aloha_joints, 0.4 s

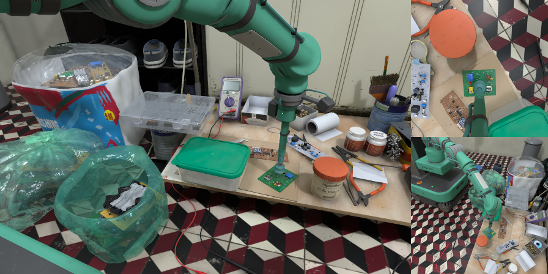R joints 26 84 3 35 -18 67 -117, 729 -319 133, 0 0 -100, -96 29 0, 40. Torso joints 73. Camera 142 -387 621, 75 37 -55, 41 -91 -5
[0.445, 1.470, 0.060, 0.610, -0.320, 1.172, -2.046, 1.00, 0.073]

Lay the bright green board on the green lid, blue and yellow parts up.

[0.444, 1.564, 0.027, 0.534, -0.328, 1.193, -2.052, 1.00, 0.073]
